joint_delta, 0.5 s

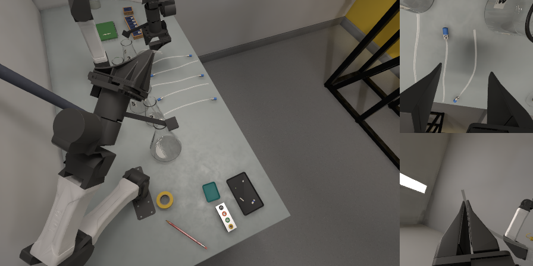R joints 39 -60 119 5 83 -96, 223 -197 528, 62 66 43, 41 21 -89, 3. L joints 1 3 100 76 90 2, 306 297 126, 1 0 -100, -2 100 0, 75. Camera 171 -529 830, 22 40 -89, 92 -40 5

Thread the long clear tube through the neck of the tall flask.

R515499475698539478497
